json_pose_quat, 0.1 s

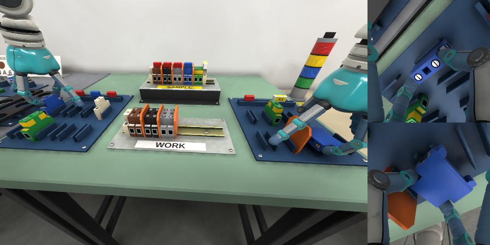R 383 -215 32, 0 0 -100, -96 -28 0, 35, tips 0 -24 123, 90 0 114, 0 24 123, -92 0 113. L 445 417 49, -2 24 -97, 100 6 0, 33, tips 0 23 122, 83 0 119, 0 -24 122, -84 0 118. Base. Head 7 36. Camera 164 11 207, 80 10 -59, 13 -99 0
{"right": {"position": [0.383, -0.215, 0.032], "rotation": [0.001, -0.799, 0.602, -0.002], "gripper": 0.035, "thumb": [0.000, -0.024, 0.123], "index": [0.090, 0.000, 0.114], "middle": [0.000, 0.024, 0.123], "ring": [-0.092, 0.000, 0.113]}, "left": {"position": [0.445, 0.417, 0.049], "rotation": [0.087, -0.680, -0.724, -0.081], "gripper": 0.033, "thumb": [0.000, 0.023, 0.122], "index": [0.083, 0.000, 0.119], "middle": [0.000, -0.024, 0.122], "ring": [-0.084, 0.000, 0.118]}, "base": [0.000, 0.000, 0.000], "head": [0.130, 0.628]}

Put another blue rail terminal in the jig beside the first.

{"right": {"gripper": 0.020, "thumb": [0.000, -0.012, 0.118], "index": [0.087, 0.000, 0.116], "middle": [0.000, 0.008, 0.116], "ring": [-0.087, 0.000, 0.117]}, "left": {"gripper": 0.018, "thumb": [0.000, -0.006, 0.104], "index": [0.085, 0.000, 0.118], "middle": [0.000, 0.019, 0.089], "ring": [-0.080, 0.000, 0.120]}}
